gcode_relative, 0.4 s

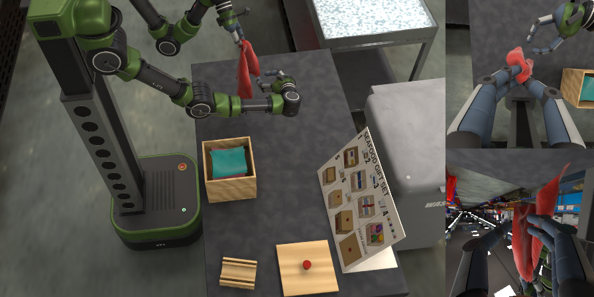R 588 30 202, -55 75 -36, -77 -62 -14, 24, tips 0 -21 145, 12 20 147, -12 20 147. L 499 79 366, 32 -1 -95, -3 -100 0, 0, tips 0 4 146, 12 -5 148, -12 -6 147. Base. Camera 404 -1271 1566, -1 58 -81, 99 -8 -7

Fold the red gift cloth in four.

T1 G91 G1 X-2.0 Y16.8 Z-9.7 A-2.2 B0.7 C1.1 S24.4
